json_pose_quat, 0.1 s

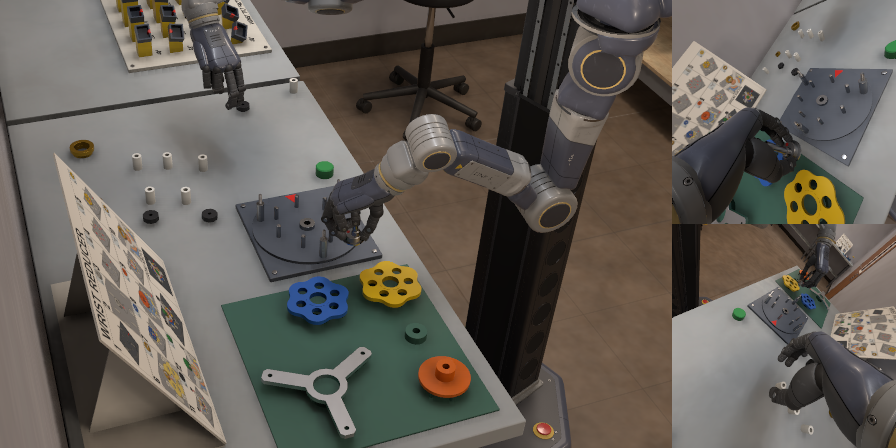R 340 -432 134, 0 0 -100, 17 99 0, 42, tips 15 18 125, 24 75 126, 6 76 126, -10 40 66, -21 40 59. L 389 4 98, -1 0 -100, -62 78 1, 21, tips 15 -28 124, 24 -64 126, 6 -64 124, -10 -41 57, -22 -41 51. Base. Camera 1252 922 1125, -52 -58 -63, -76 64 4
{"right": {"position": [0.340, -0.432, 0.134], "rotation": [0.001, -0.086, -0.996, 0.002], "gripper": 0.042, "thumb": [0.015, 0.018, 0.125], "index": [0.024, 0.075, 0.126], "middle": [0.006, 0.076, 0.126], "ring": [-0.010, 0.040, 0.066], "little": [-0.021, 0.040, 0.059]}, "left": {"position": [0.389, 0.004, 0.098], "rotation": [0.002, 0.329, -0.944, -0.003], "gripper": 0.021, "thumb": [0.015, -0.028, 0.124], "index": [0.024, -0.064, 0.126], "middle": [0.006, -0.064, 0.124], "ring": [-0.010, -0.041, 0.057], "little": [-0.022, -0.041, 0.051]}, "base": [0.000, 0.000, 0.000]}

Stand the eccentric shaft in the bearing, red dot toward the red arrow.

{"right": {"little": [-0.022, 0.040, 0.059]}, "left": {"position": [0.385, -0.048, 0.102], "rotation": [0.001, 0.164, -0.986, -0.003], "gripper": 0.006, "thumb": [0.017, -0.040, 0.121], "index": [0.023, -0.055, 0.123], "middle": [0.006, -0.060, 0.123], "ring": [-0.011, -0.041, 0.057], "little": [-0.021, -0.041, 0.051]}}
